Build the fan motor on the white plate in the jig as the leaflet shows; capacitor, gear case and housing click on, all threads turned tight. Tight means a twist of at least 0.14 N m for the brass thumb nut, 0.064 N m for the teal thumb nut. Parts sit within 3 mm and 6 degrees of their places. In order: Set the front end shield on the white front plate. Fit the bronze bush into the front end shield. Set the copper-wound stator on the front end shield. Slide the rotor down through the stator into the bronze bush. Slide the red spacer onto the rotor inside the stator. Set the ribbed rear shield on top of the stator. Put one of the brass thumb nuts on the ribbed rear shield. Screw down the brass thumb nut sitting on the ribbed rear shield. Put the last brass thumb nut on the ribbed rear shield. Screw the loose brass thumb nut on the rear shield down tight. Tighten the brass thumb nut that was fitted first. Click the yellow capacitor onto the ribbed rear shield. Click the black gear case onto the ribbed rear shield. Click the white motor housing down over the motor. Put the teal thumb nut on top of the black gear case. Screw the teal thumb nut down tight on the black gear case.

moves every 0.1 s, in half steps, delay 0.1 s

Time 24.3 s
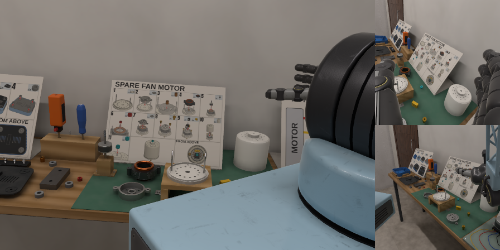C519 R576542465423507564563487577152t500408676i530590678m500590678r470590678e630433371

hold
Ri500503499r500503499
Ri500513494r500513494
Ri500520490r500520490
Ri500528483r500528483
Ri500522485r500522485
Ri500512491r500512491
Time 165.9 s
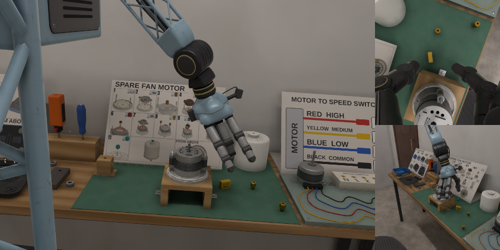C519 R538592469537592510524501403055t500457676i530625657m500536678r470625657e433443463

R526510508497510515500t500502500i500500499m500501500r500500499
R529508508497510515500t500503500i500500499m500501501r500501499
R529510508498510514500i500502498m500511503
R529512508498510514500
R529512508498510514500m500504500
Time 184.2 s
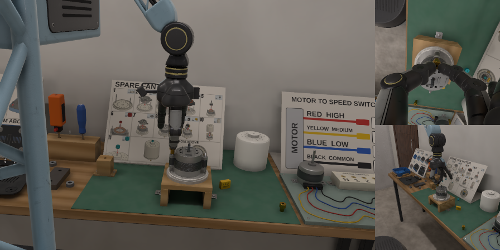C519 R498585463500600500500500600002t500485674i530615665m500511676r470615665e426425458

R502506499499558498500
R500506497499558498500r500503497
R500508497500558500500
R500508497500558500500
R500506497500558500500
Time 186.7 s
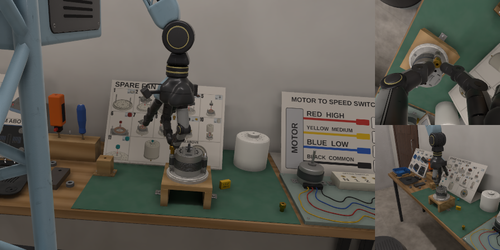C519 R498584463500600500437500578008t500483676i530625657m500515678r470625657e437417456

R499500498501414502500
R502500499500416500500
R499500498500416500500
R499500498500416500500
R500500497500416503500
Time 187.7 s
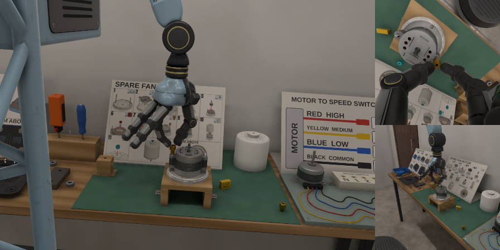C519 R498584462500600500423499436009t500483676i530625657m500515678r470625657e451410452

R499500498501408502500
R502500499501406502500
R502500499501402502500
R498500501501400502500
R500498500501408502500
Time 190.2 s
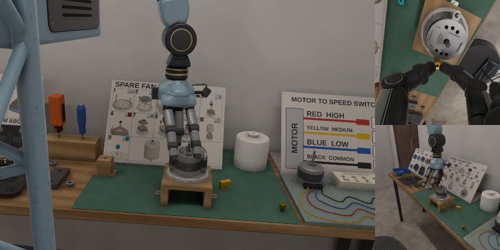C519 R499585462499600500520500402005t500485675i530616664m500513678r470615665e468406447

R497506500497558500500i500498502
R497508500499558498500i500498502m500494498r500499501
R497508500499558498500i500498502r500498501
R500508500500558500500i500497502r500498502
R500508500499558498500r500498502
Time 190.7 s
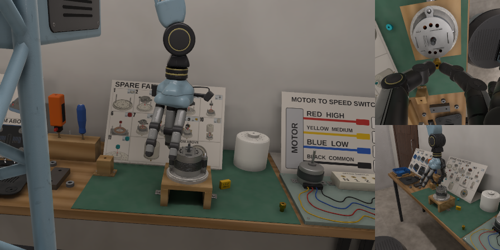C519 R498585462499600500468500405005t500485675i530613666m500513677r470613666e458408451

R497508500499558498500i500498501
R497506500499558498500r500498501
R499506498500558500500r500499500
R500508500500558500500
R500508500500558500500
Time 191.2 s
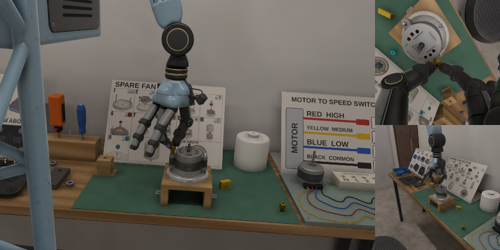C519 R498585462500600500425500434005t500485675i530611667m500513677r470611668e451411453

R498508501499558498500
R497508500499560498500
R498506501500560500500
R500508500500558500500
R500508500498558501500
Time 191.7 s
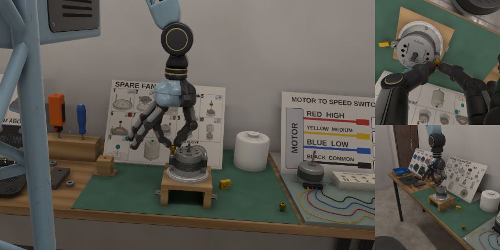C519 R498585463500600500402500482005t500484675i530611667m500513677r470611667e445414455

R498506501498558501500
R498508501499558498500
R497508500499558498500
R500506500500558500500
R500506500500558500500
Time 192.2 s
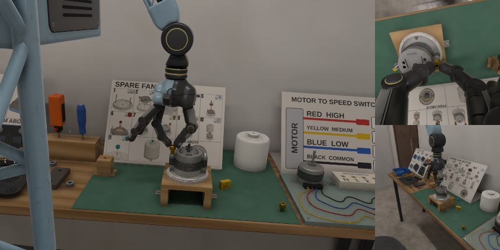C519 R498585463500600500406500534005t500484675i530611667m500512677r470611667e440417456

R498508501500558500500
R498508501500558500500
R500506500500558500500
R500508500500558500500
R498508501500558500500
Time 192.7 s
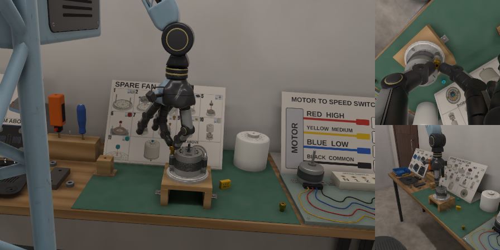C519 R498585463500600500436500577005t500484675i530611667m500512677r470611667e436419457

R498506501500558500500
R498508501500558500500
R500508500500558500500
R500506500500558500500
R498508501500558500500
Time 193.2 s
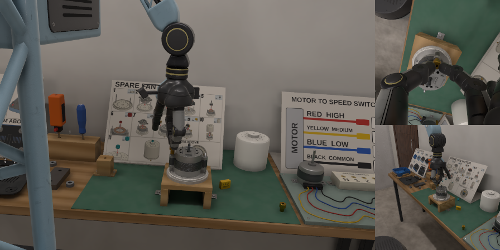C519 R498585463500600500483500599004t500484675i530611667m500512677r470611667e434420457

R498508501500558500500
R498506501500558500500
R500508500500558500500
R500508500500558500500
R498506501500558500500
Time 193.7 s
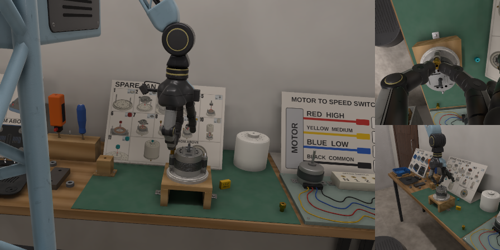C519 R499585463500600500535500594004t500484675i530611667m500512677r470611667e432422458

R498508501500558500500
R500508500500558500500
R501506502500558500500
R500508503499558498500
R498508501499544498500
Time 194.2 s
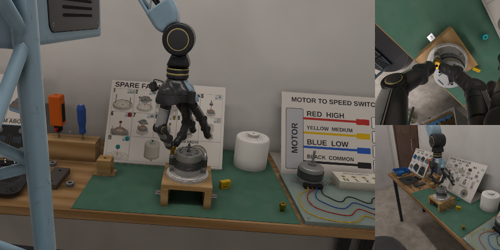C519 R499585463500600500577501563004t500484675i530611667m500512677r470611667e431423458

R498508501500522500500
hold
hold
R500500500m500496499r500499501
R501496502t500502499m500498499
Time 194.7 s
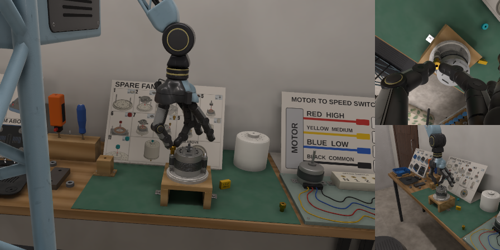C519 R499585462499600500583501556004t500485675i530611667m500512677r470611667e430423458

R501496504502494499500t500499500m500500499r500500499
R501496504502466499500m500501500r500500499
R500498503500434500500r500501499
R501500502500418500500r500501500
R500500500500414500500i500507495m500502501r500506496
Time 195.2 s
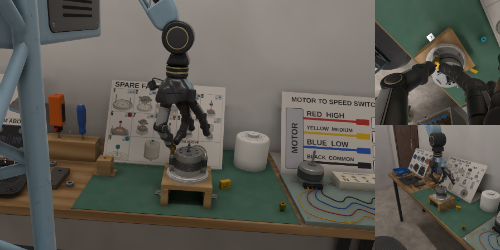C519 R499584463500600500555500584005t500484675i530611667m500512677r470611667e431421457

R499500498498414501500r500507495
R499500498498416501500r500506496
R500500500501416502500i500505496r500506496
R500500500501414502500t500499500i500506496m500501500r500505496
R500500500500414500500i500505496r500504496
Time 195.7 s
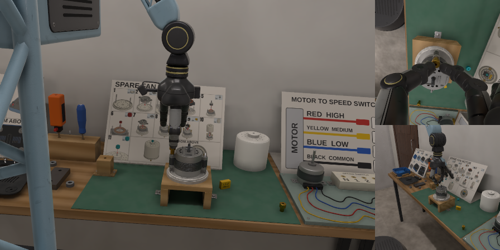C519 R498584463500600500479500598007t500484675i530620661m500514678r470621660e435419457

R500500500500416500500i500504497r500503497
R497500500500416500500r500503498
R499502498498416501500i500501499
R499500498498416501500
R499500498501416502500i500501499
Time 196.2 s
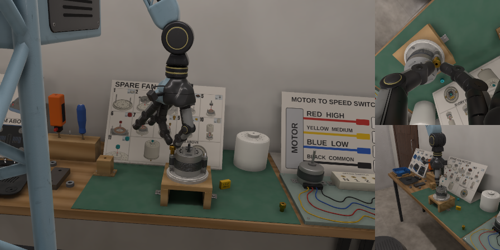C519 R498584463500600500416500554008t500483675i530622659m500514678r470625657e440416456

R499500498501416502500i500503497
R502500499500416500500
R500500500500414500500
R500500500500414500500
R500500497501416502500
